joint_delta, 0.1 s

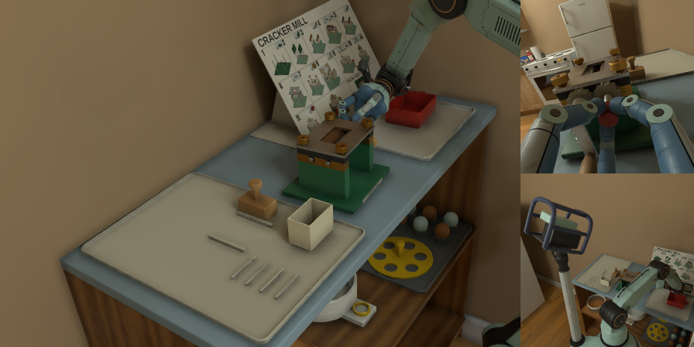R joints 45 62 80 69 107 -17, 451 -182 100, 31 95 -2, 67 -23 -71, 14, tips 0 -10 145, 11 5 145, -19 11 146. Torso joints 279. Base. Camera 300 1038 713, 26 -82 -52, -97 -25 -9

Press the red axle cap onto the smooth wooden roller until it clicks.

R499498502500499499486t500509496i487495493m517492492 B500500500
